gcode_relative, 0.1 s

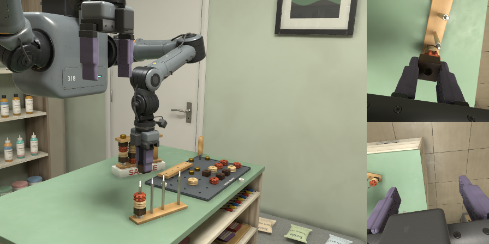R 511 -428 515, 0 0 -100, 0 -100 0, 94. L 346 -24 182, 0 0 -100, 92 -38 0, 30. Base. Camera 926 -976 563, -41 89 -20, 90 43 4

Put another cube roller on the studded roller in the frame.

T2 G91 G1 X-1.6 Y-11.9 Z0.3 A0.0 B0.0 C0.0 S1.2
